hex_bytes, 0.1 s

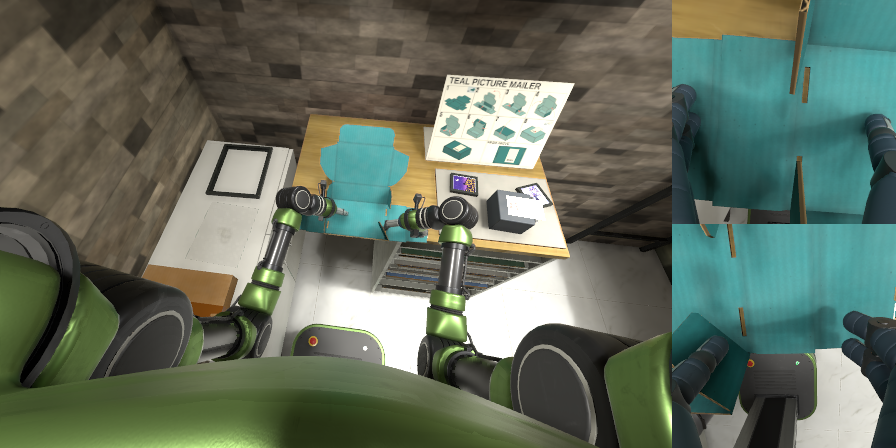R 219 769 376, -7 97 24, 99 10 -10, 90, tips 0 -53 146, 12 53 147, -12 54 146. L -39 796 465, 2 91 42, 99 3 -12, 126, tips 0 75 146, 12 -74 147, -12 -74 147. Base. Camera 815, 0 89 46, 100 0 0

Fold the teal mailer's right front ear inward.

7A879183A7A27AF80646B800800800800800800800800800800800800800800800000800800800800800800800800800800800800
